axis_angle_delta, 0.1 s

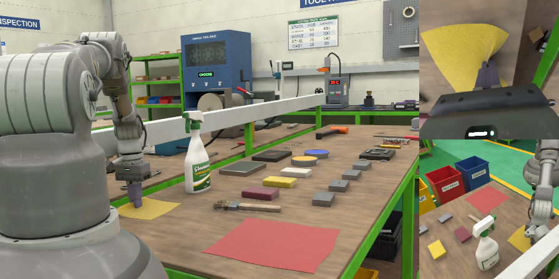R 554 358 863, 1 -2 -100, -13 99 -3, 3. Camera -303 -473 1213, 83 54 -14, 54 -84 -5

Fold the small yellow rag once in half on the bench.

position: 0.2 -0.8 2.0; rotation: 0.98 0.15 -0.13 7.6; gripper: 0.4
